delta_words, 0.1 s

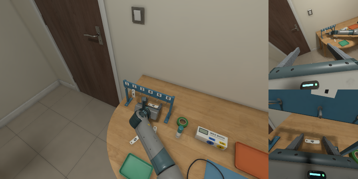R 91 659 525, 38 50 78, 90 0 -44, 86. L -616 192 167, 55 48 68, 74 10 -67, 128. Camera 692, -4 71 70, 100 5 0

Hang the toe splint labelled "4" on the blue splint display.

R left 1 down 4 away 1 ccw 1 L right 0
